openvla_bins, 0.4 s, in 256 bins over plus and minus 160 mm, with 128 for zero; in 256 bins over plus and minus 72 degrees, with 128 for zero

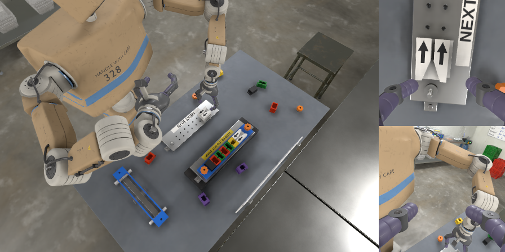R -91 -140 720, 6 -72 70, 97 -12 -20, 55, tips 0 -36 146, 0 35 147. L 82 -106 1197, -6 57 82, -79 -53 30, 54, tips 0 36 146, 0 -35 146. Base. Camera 1062, 0 -48 -88

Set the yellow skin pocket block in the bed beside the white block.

129 127 128 128 128 128 112 128 128 128 128 128 128 138 89 142 115 109 110 112 128 128 128 128 128 128 128 128 128
